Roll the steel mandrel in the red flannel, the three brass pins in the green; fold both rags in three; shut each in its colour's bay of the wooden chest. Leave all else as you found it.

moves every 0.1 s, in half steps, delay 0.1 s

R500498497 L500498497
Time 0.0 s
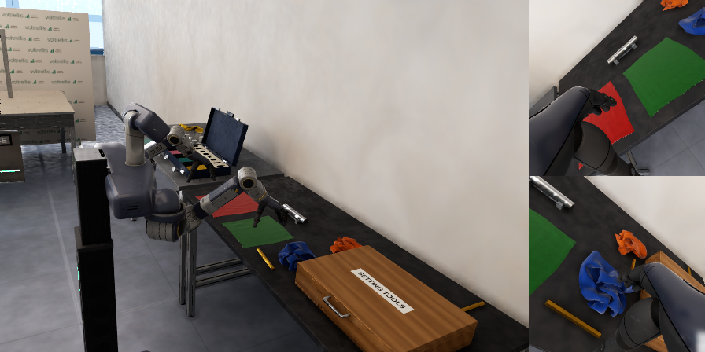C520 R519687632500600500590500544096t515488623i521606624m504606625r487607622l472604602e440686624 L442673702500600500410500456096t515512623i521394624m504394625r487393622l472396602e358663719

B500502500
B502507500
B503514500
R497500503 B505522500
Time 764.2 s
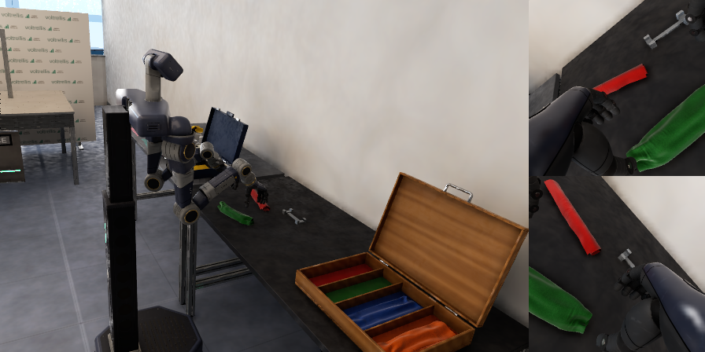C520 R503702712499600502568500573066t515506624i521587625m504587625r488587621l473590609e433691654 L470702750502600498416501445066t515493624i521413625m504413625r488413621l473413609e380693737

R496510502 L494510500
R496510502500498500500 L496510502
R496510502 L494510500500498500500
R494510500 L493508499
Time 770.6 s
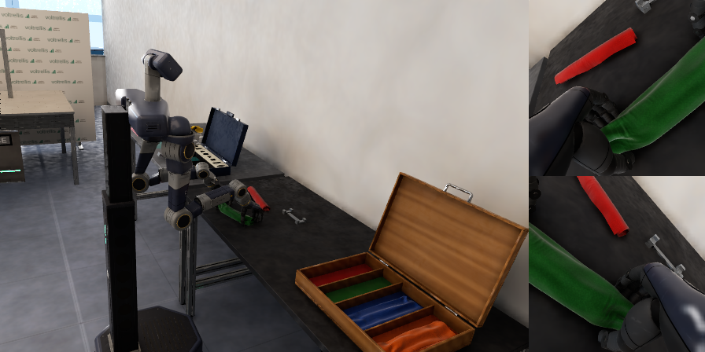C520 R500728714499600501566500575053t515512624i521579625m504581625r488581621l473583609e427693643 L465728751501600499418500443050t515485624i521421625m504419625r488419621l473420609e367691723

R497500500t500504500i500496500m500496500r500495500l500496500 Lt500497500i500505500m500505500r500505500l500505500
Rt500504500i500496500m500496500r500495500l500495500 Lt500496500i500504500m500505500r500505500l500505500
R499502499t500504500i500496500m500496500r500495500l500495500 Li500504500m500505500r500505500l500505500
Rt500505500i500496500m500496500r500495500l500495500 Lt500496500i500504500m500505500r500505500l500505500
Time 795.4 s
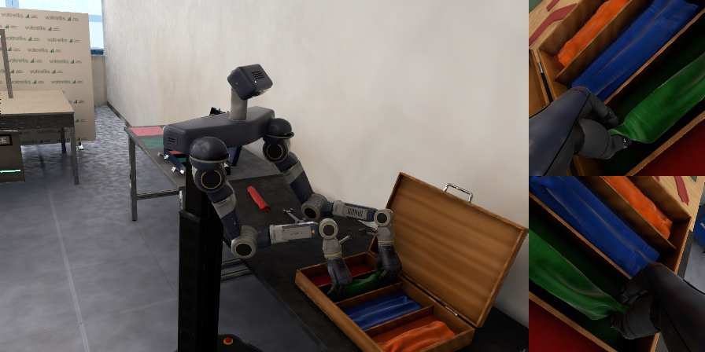C520 R582720570492598518555519419001t511535625i521550625m504552626r488547622l473549609e495685587 L627720594490598516467481592000t520464626i521448626m503452625r488453622l473452609e566678657

R497506497490500494500 L498504496488500495500
R497506497488500492500 L497506497488500492500
R499508499485500492500 L497508500485500492500
R497508500484500491500 L499508501485500492500
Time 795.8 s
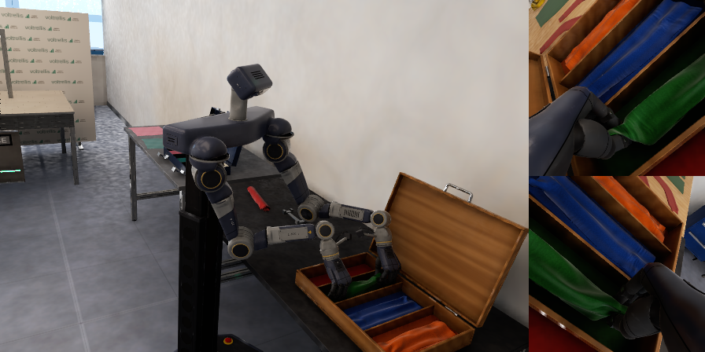C520 R583722570497600508556508417001t511535625i521549625m504552626r488547622l473549609e492686587 L627722593495600506466492594000t520464626i521448626m503452625r488453622l473452609e562681659

R497506500488500492500 L497506500488500492500
R497502500491500495500 L497502500491500495500
R497500500 L497502500494500498500
R497500500 L497500500
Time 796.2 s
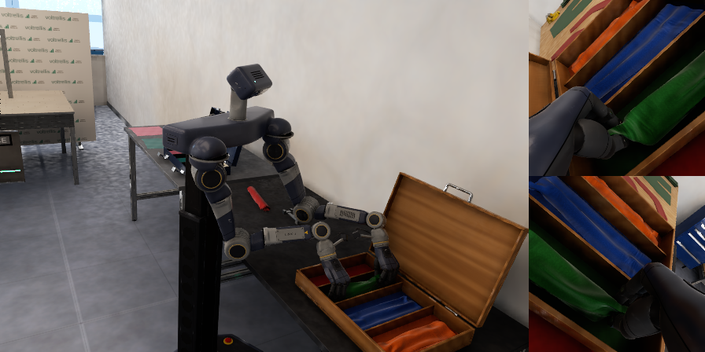C520 R583723570501600501556500417001t511535625i521549625m504552626r488547622l473549609e489687587 L627723593498600499466500594000t520464626i521448626m503452625r488453622l473452609e558683661

R497500500499500499500
hold
hold
hold
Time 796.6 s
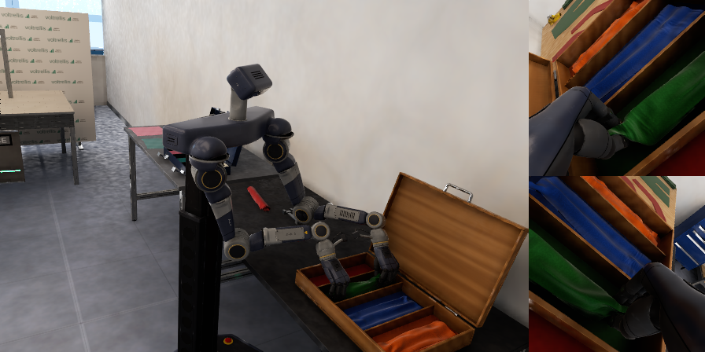C520 R583723570502600500556499417001t511535625i521549625m504552626r488547622l473549609e489688587 L627723593499600499466500594000t520464626i521448626m503452625r488453622l473452609e558683661

hold
R497498497
R496498496 L497498497
hold
hold
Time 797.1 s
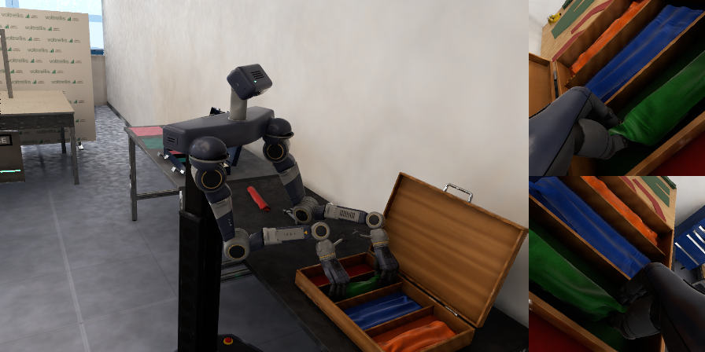C520 R583723569502600500556500417001t511535625i521549625m504552626r488547622l473549609e489688587 L627723593498600499466500594000t520464626i521448626m503452625r488453622l473452609e558683661

hold
Rt506521493i499492497m500496497r499504500l499504500 Lt498478491i499512495m501502498r499496500l499496500
Rt504505497i500506500m500507498r499513501l498511501 Lt496494496i501496500m500490500r499487501l497487501
Rt504492499i500517500m500513499r500519501l498520501 Lt495509498i501486499m500482500r499481501l499482501
Rt503487500i500516500m501511499r500520501l500516500 Lt496511499i501483500m501485500r500480501l500481500
Rt502485501i500517499m501512500r501511499 Lt497514500i500483499m501486500r501489499l502489499
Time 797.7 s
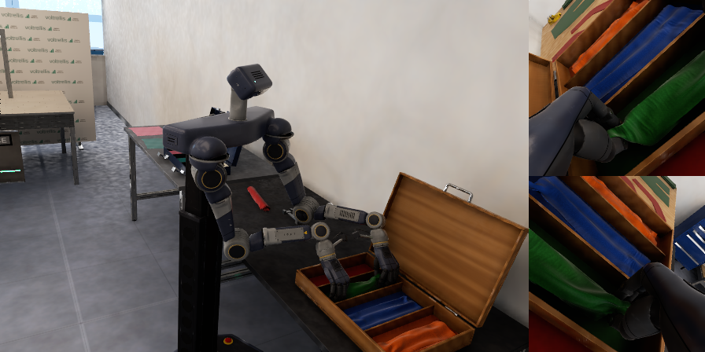C520 R582723569501600500556499417011t515534623i521559625m504561625r487562623l471563611e489688587 L627723593499600499466500594010t516466624i521442627m503442625r487439623l471437610e558683661

Rt500493500i500508499m500507500r500505499l501506499 Lt499507500i500491499r501494499l501494499
R499500499t500498500i500503500 Lt500502500i500498499m500488501r500495499
Rm500505501 Lm500488501r500496500
Rt500501500 Li500501500m500488501l500499500
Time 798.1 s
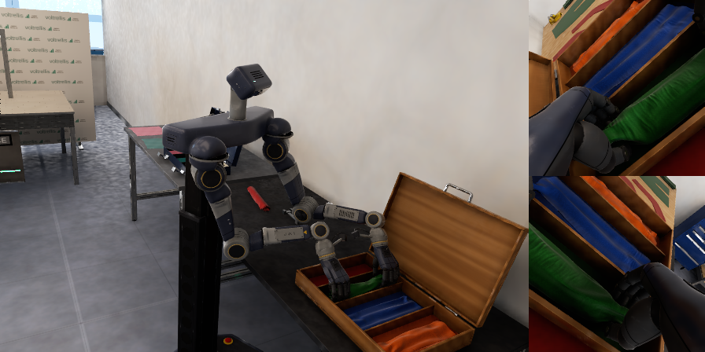C520 R582723570502600500556499417031t515523624i521570625m504567625r487570622l472571609e489688587 L627723594499600499466501594029t515476624i521430625m504436624r488432621l472429609e558683661

Ri500499500 Lm500487502r500497500
Rm500505501 Lm500487503
Lm500486503r500497501
Lm500486503
Lm500486502
Rm499505501 Lm499485502
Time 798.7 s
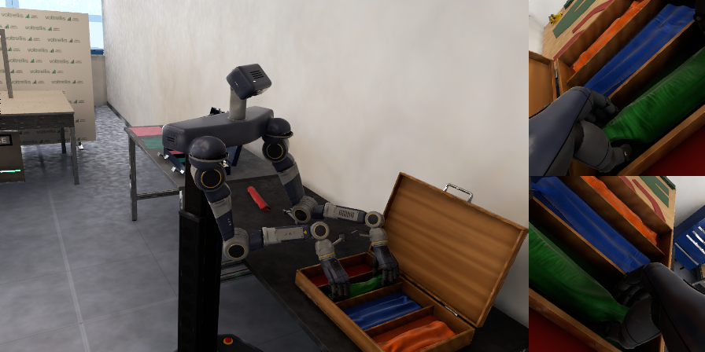C520 R582723570502600500556499417030t515524624i521569625m504569625r487570622l472572609e489688587 L627723595499600499465501594030t515476624i521431625m504433625r487429622l472428609e558683661

Lr499499500
Lm499485502
Rm500505501
Lm499484502r499500500
Lr500500499
Rm500505501 Lm499483502r501500500
Lr501500500
Rt500497500i500503500m500508501r500503500l500503500 Lt500502500i500498500m499480502r500498501l500498500
R501496493t500493500i500507500m500514500r500507500l500507500 L501494487t500507500i500493500m500474500r500494500l500493500
R501492493m500515500 L501490484m500473500
R502488494503500500500m499515500 L502486483m500473499
